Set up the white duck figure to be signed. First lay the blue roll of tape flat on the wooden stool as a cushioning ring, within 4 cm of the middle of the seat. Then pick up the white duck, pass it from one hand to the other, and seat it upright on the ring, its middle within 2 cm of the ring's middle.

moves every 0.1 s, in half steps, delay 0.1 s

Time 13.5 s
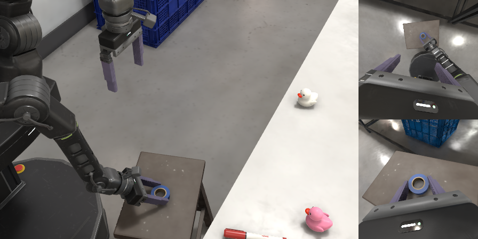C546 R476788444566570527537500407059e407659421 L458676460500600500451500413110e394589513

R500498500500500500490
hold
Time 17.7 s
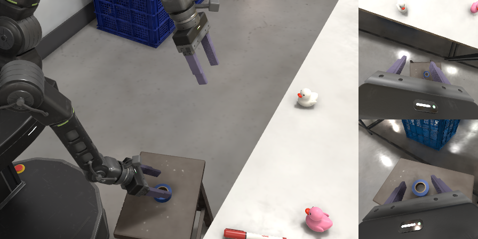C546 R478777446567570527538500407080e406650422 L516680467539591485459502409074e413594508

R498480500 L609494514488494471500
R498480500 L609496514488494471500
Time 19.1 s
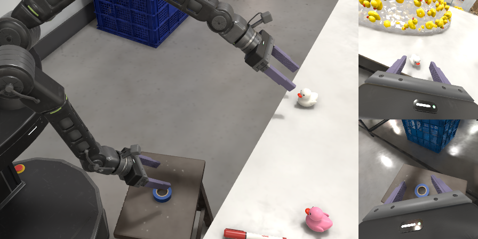C546 R478766446567570527538500407080e403639421 L573690472577559476470500404074e443619505

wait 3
L498494498
L496494499
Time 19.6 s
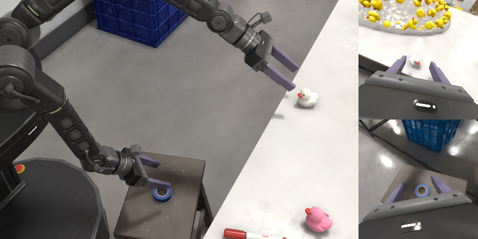C546 R478766446567569527538500407080e403639421 L573690472578558476470500405074e443619505

hold
hold
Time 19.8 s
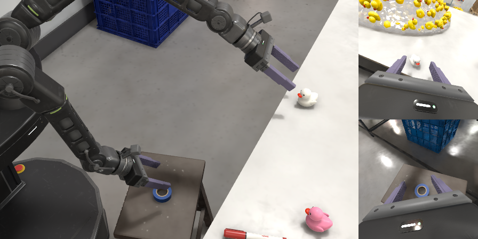C546 R478766446567569527538500407080e403639421 L573690472578558476470500405074e443619505

hold
L506504499
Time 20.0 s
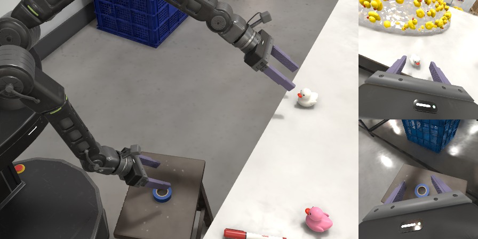C546 R478766446567569527538500407080e403639421 L573690472578558476470500405074e442619505

L514514498
L523526495498498498500
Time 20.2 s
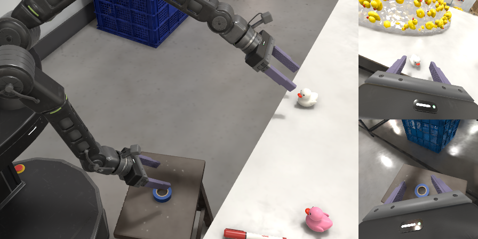C546 R478766446567569527538500407080e403639421 L574691472578558476470500405074e443620505

L531530491
L531528489
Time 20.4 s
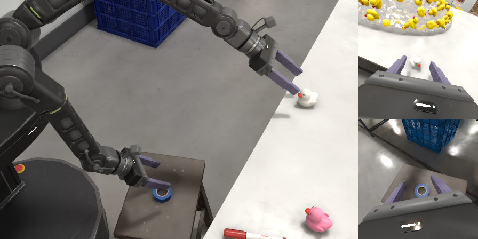C546 R478766446567570527538500407080e403639421 L577695472578558476471500404074e446623505

L527524490
L521518493
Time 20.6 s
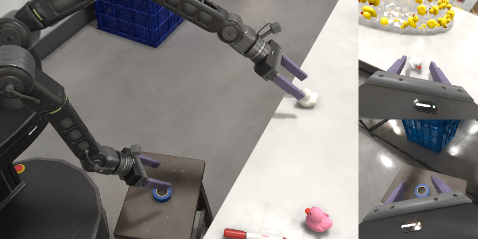C546 R478766446567570527538500407080e403639421 L581698471578558476471499404074e449628503

L515514494
L510508497
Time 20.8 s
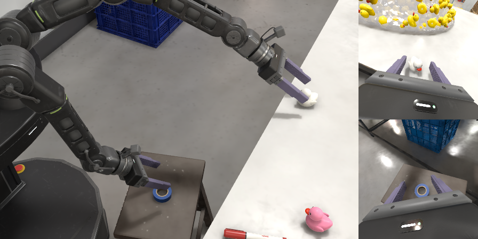C546 R478766446567570527538500407080e403639421 L583700470578558476471499404074e451633502

L506504497
L502500498
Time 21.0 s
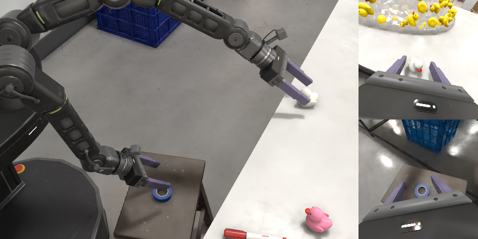C546 R478766446567570527538500407080e403639421 L585702470578558476471500404074e452635501

hold
hold
